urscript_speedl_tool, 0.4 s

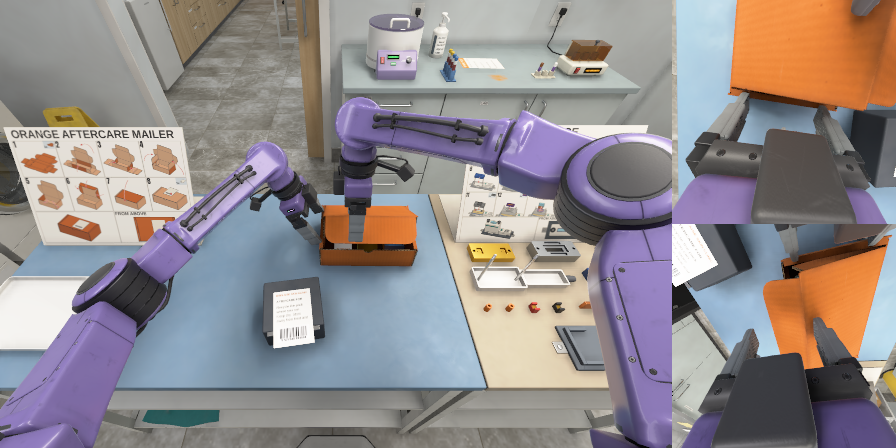R 41 463 416, 0 99 -14, 2 14 99, 80. L -50 552 489, 43 90 0, -2 1 -100, 94. Base. Head 0 49. Camera 629, 0 75 66, 100 0 0

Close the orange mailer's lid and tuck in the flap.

speedl(in_tool([-0.002, 0.031, 0.014, -0.51, 0.01, -0.02]), a=5) # right
rq_move(111) # right
speedl(in_tool([0.000, 0.000, 0.000, 0.00, 0.00, 0.00]), a=5) # left
rq_move(0) # left
set_base([0.000, 0.000, 0.000])
set_head([0.00, 0.00])
